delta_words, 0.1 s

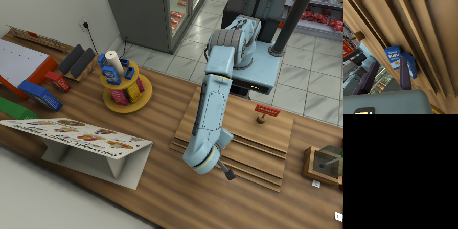R 120 693 237, 41 83 39, -60 56 -56, 50. Base. Camera 1604, -6 87 48, 100 7 0

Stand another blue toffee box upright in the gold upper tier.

R right 3 down 6 away 3 B500500500
